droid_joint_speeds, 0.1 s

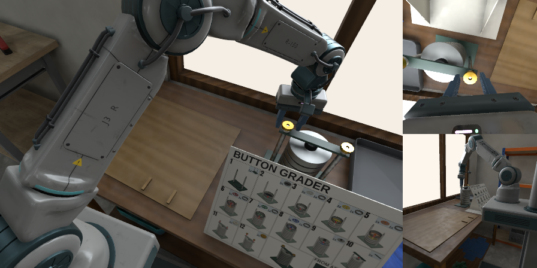R joints 19 47 -27 77 23 61 120, 563 -348 247, 0 0 -100, -18 98 0, 46. Torso joints 588. Base. Camera 59 -265 753, 59 21 -78, 35 -94 2

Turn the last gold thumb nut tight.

[-0.02, -0.08, -0.03, -0.04, -0.03, 0.11, 0.02, 0.58, 0.000, 0.000, 0.000, 0.00]
